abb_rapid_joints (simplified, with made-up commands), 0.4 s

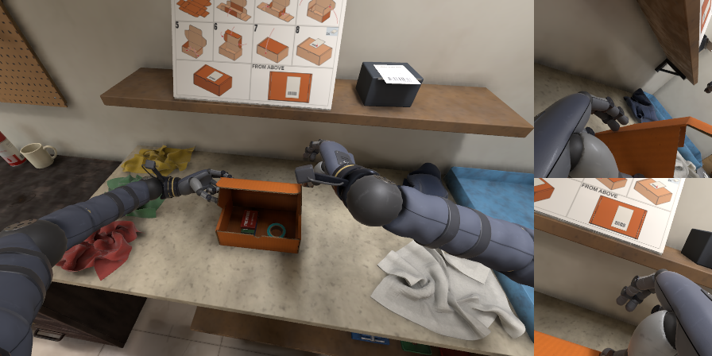R joints 63 37 -71 128 13 -77 91, 539 -29 1098, 43 38 -82, 89 -6 44, 54, tips 15 12 124, 23 81 125, 6 81 126, -10 40 66, -21 39 59. L joints 52 44 -75 52 -6 69 148, 565 202 957, -38 -92 -9, -92 39 -4, 62, tips 15 -8 125, 23 -85 125, 6 -86 126, -10 -40 66, -21 -39 60. Torso joints 750. Base. Head 8 45. Camera 131 11 1464, 70 10 -71, 14 -99 0
T_ROB_R: MoveAbsJ [63.3,37.0,-70.6,127.9,12.7,-76.6,91.1], v10, fine, tool0;
T_ROB_R: g_MoveTo 54.3;
T_ROB_R: Set_thumb [15.1,11.9,124.5];
T_ROB_R: Set_index [23.4,81.1,125.5];
T_ROB_R: Set_middle [6.3,81.3,125.6];
T_ROB_R: Set_ring [-10.2,40.2,66.0];
T_ROB_R: Set_little [-21.4,39.1,59.4];
T_ROB_L: MoveAbsJ [51.5,44.1,-75.2,52.2,-6.3,69.1,147.8], v10, fine, tool0;
T_ROB_L: g_MoveTo 62.2;
T_ROB_L: Set_thumb [15.0,-8.3,124.7];
T_ROB_L: Set_index [23.3,-85.3,125.5];
T_ROB_L: Set_middle [6.3,-85.5,125.5];
T_ROB_L: Set_ring [-10.0,-40.3,66.0];
T_ROB_L: Set_little [-21.3,-39.0,59.6];
Set_torso [749.7];
Set_base [0.0,0.0,0.0];
Set_head [8.1,44.9];

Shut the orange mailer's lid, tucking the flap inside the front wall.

T_ROB_R: MoveAbsJ [74.5,12.2,-81.2,115.9,8.7,-95.7,80.2], v300, fine, tool0;
T_ROB_R: g_MoveTo 54.8;
T_ROB_R: Set_thumb [14.5,12.0,124.5];
T_ROB_R: Set_index [23.4,81.3,125.5];
T_ROB_R: Set_middle [6.3,81.4,125.6];
T_ROB_R: Set_ring [-10.2,40.2,66.6];
T_ROB_R: Set_little [-20.7,38.8,59.4];
T_ROB_L: MoveAbsJ [51.5,44.3,-75.2,52.6,-6.3,68.8,147.8], v10, fine, tool0;
T_ROB_L: g_MoveTo 62.3;
T_ROB_L: Set_thumb [15.0,-8.1,125.3];
T_ROB_L: Set_index [23.3,-85.5,125.5];
T_ROB_L: Set_middle [6.3,-84.9,124.8];
T_ROB_L: Set_ring [-10.1,-40.2,66.0];
T_ROB_L: Set_little [-20.7,-39.2,59.8];
